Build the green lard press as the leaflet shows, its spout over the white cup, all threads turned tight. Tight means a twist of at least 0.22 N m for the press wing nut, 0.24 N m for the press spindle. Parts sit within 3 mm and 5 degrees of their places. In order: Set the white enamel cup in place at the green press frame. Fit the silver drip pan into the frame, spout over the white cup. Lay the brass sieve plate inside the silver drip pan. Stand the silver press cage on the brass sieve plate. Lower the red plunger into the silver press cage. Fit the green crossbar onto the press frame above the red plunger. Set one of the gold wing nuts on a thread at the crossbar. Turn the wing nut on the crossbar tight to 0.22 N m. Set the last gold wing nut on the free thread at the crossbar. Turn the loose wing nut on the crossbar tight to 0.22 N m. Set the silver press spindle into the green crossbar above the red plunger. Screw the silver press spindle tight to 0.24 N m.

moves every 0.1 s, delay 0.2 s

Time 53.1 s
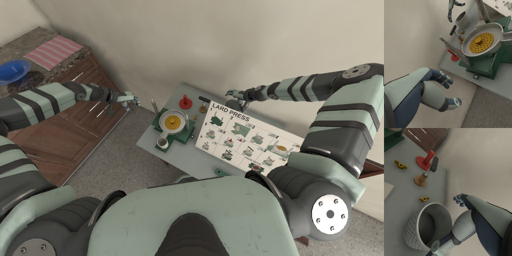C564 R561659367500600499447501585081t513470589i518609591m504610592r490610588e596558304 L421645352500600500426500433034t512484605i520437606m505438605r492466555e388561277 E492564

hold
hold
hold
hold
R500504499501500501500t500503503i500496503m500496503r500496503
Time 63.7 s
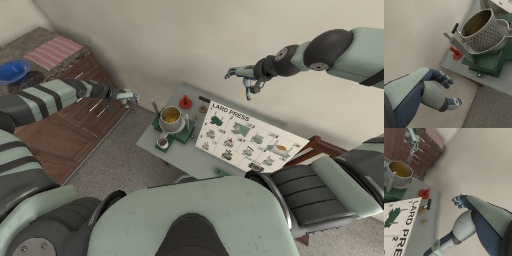C564 R543600342500600500447500585081t513475594i517604595m504604596r490604593e606532276 L420645355500600500426500433034t512484605i520437606m505438605r492466555e389561280 E492564

hold
hold
R500500499
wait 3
B500502497
B499507489
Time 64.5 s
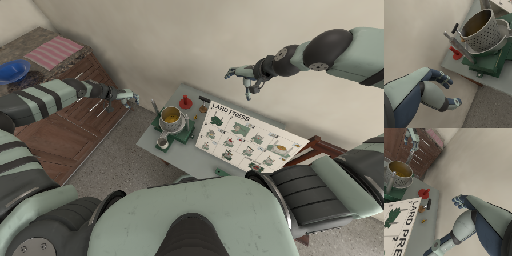C564 R543600342500600500447500585081t513475594i517604595m504604596r490604593e606532276 L420645355500600500426500433034t512484605i520437606m505438605r492466555e389561280 E492564

B498514478
B497522466
B496529455
B495535446
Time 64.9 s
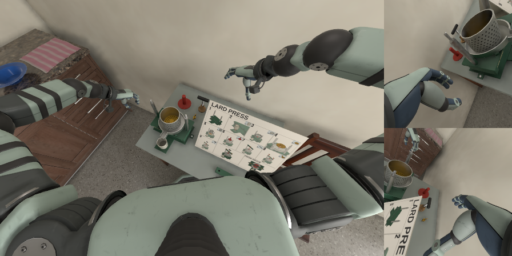C564 R543600342500600500447500585081t513475594i517604595m504604596r490604593e605532276 L420645355500600500426500433034t512484605i520437606m505438605r492466555e388561279 E492564

B495540438
B495545431
B495547427
B495549423
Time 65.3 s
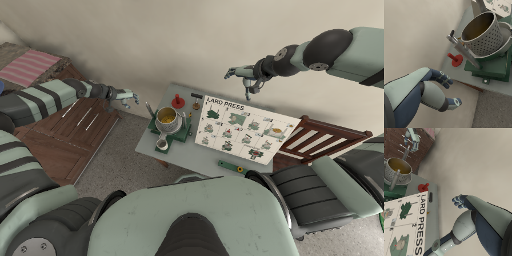C564 R543600342500600500447500585081t513475594i517604595m504604596r490604593e606532276 L420645355500600500426500433034t512484605i520437606m505438605r492466555e388561280 E492564

B495550421
B495550422
B495548425
B495545430
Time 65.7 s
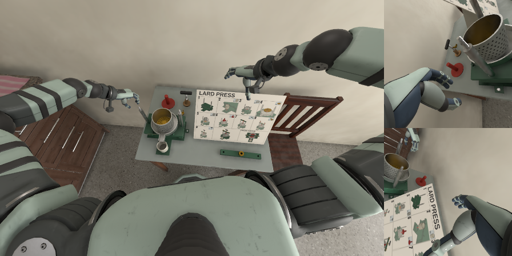C564 R543600342500600500447500585081t513475594i517604595m504604596r490604593e606532276 L420645355500600500426500433034t512484605i520437606m505438605r492466555e389561280 E492564

B495542436
B495536444
B496530453
B497524462
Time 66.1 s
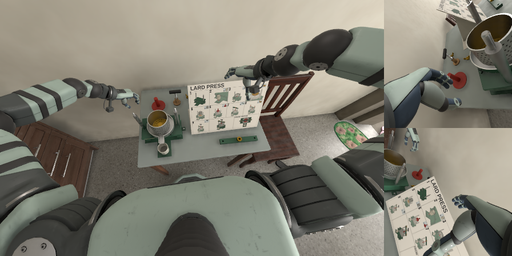C564 R543600343500600500447500585081t513475594i517604595m504604596r490604593e606532277 L420645355500600500426500433034t512484605i520437606m505438605r492466555e389561280 E492564

B498517473
B498509486
hold
hold
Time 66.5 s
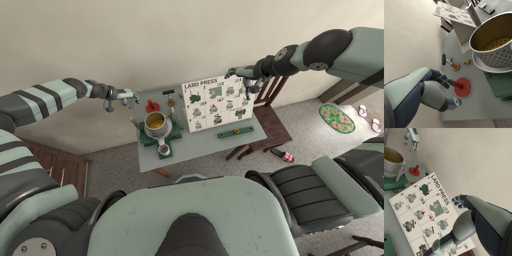C564 R543600343500600500447500585081t513475594i517604595m504604596r490604593e607532276 L420645355500600500426500433034t512484605i520437606m505438605r492466555e389561281 E492564

hold
hold
hold
hold
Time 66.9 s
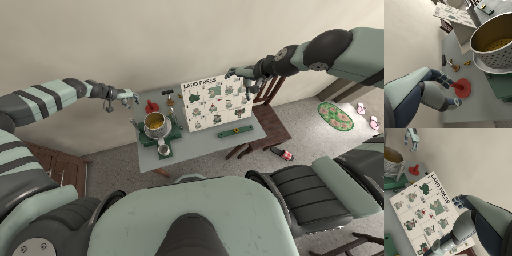C564 R543600342500600500447500585081t513475594i517604595m504604596r490604593e606532276 L420645355500600500426500433034t512484605i520437606m505438605r492466555e389561280 E492564

L504501506500494500500t500502500i500498500m501498500
L508502514500488500500t500505500i500495500m501495500
L511503520500481500500
L513504523500475500500
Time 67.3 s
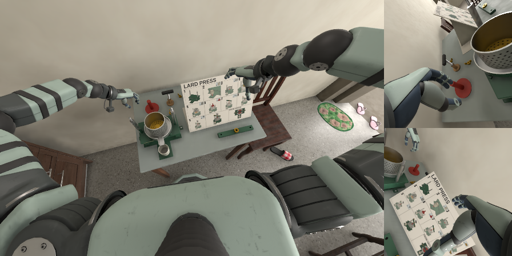C564 R543600342500600500447500585081t513475594i517604595m504604596r490604593e606532276 L421645356500600500428500431035t512484605i520437606m505437605r492466555e390561280 E492564

L513506523501470500500
L513507523501468500500
L512510521500469500500
L511511520500471500500
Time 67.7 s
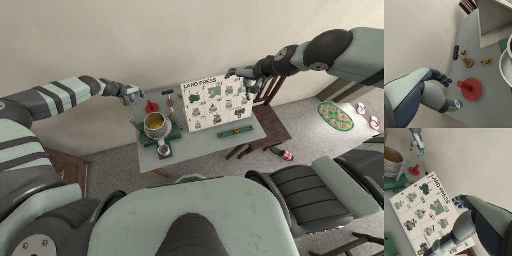C564 R543600342500600500447500585081t513475594i517604595m504604596r490604593e606532276 L426647366500600500457500410044t512489605i520432606m506433605r492466555e394564286 E492564

L509514516501475500500e524516518
L506516511501481500500
L503516505500488500500
L501513501500494500500
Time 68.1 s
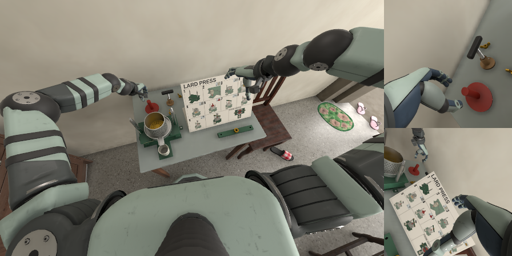C564 R543600342500600500447500585081t513475594i517604595m504604596r490604593e606532276 L430653375500600500498500400044t512489605i520432606m506433605r492466555e404568294 E492564

L499508499
L499503499
hold
hold
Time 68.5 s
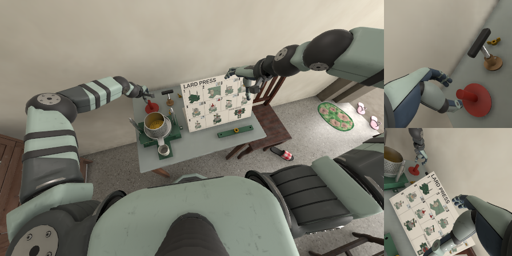C564 R543600342500600500447500585081t513475594i517604595m504604596r490604593e606532276 L431659377500600500510500401044t512489605i520432606m506433605r492466555e409573297 E492564

hold
L499505499501499500500t500495500i500504500m500504500
L499510499t500494500i500506500m500505500
L500514499t500493500m500505500
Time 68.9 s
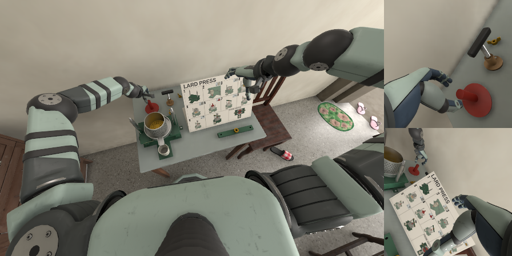C564 R543600342500600500447500585081t513475594i517604595m504604596r490604593e606532276 L431659377500600500510500401044t512489605i520432606m506433605r492466555e409573297 E492564

L500516499t500495500i500506500m500505500
L500515499t500495500i500507500m500505500
L500511499t500495500i500507500m500505500
L499507499t500495500i500507500m500506500
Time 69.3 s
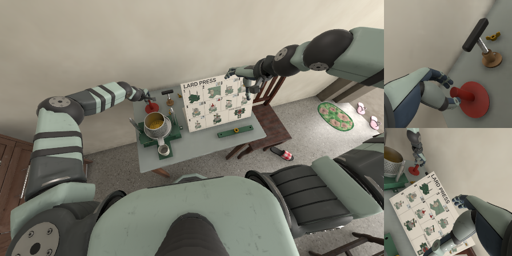C564 R543600342500600500447500585081t513475594i517604595m504604596r490604593e606532276 L431666377500600500511500401030t512482605i520439606m506439605r492466555e410577298 E492564

Lt500494500i500507500m500506500
Lt500500499i500507500m500506500
Li500502499m500506499
Lt501492498i499505498m499502499
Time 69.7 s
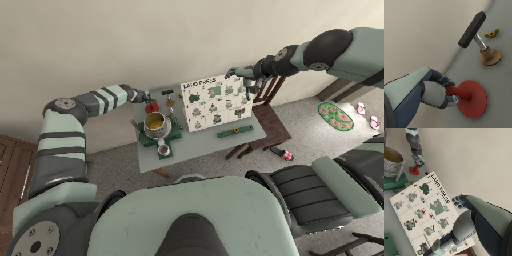C564 R543600342500600500447500585081t513475594i517604595m504604596r490604593e606532276 L431669377500600500511500401020t512478605i520447606m506445606r492466555e411579298 E492564

Lt502482496i499507497m499504498r500500498
L500498498t502480495m499504498
L500490498i498508497m500505497r500500498
L500479499i498509497m500507497r500500498
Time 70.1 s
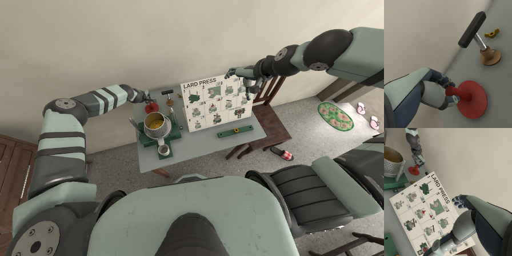C564 R543600342500600500447500585081t513475594i517604595m504604596r490604593e606532276 L431669377500600500511500401017t512477605i521448606m505447605r492466554e411579298 E492564

L500465498t502483495i498510497r500500498
L501455495t502482495m500508497r500500498e490475496
L504445491t502480493i498511496m500509496r500500498e489470493
L506440486t502479493i497512496m500510496r500500498e489465490
